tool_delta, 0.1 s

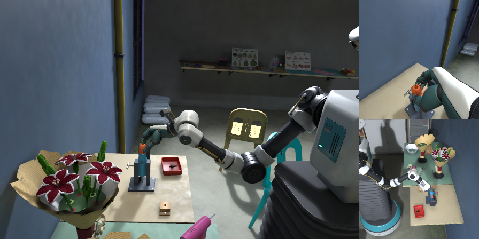R -110 509 872, -56 78 -29, -48 -2 88, 21, tips 17 30 124, 24 66 125, 6 65 125, -10 43 57, -21 41 52. Base. Camera 697, 3 39 92, 100 -7 0

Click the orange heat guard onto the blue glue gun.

R489499512501499501485t507553465i495468485m499472484r500500499l500501499 B500500500
